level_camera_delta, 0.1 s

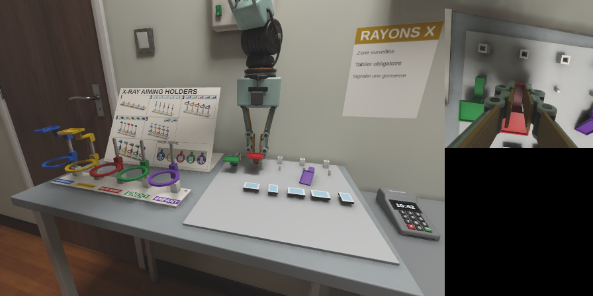R 109 229 622, 1 100 3, 96 0 -27, 15. Camera 284, 0 31 95, 100 1 0

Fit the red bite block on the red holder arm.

R488469497500500500485
